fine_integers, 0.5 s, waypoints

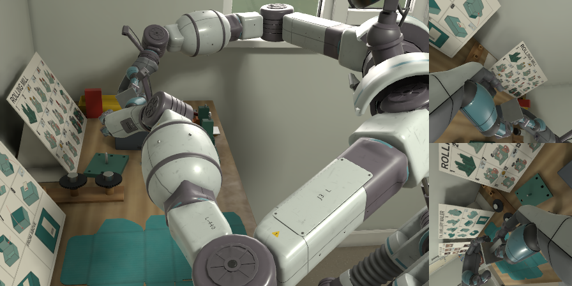R 744 -61 262, -34 94 2, 43 17 -89, 0, tips 21 50 153, 35 74 156, 7 54 149. L 719 29 266, 28 -95 -14, -77 -31 56, 76, tips 22 -10 153, 34 -106 155, 9 -106 154. Base. Camera 295 1070 758, 16 -87 -47, -98 -21 5
74398,-6084,26171,-14237,-6257,-1030,0,2075,5045,15279,3543,7393,15645,675,5429,14873,71930,2923,26607,16991,-6087,9195,7561,2156,-999,15316,3366,-10575,15461,888,-10626,15440,0,0,0

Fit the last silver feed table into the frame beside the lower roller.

74385,-6084,26230,-14203,-6267,-1043,0,2575,7845,14079,2947,4860,14639,738,5075,14758,72782,-270,26892,18188,-6943,10234,7175,2155,-1244,15315,3366,-10380,15461,888,-10427,15440,0,4,2
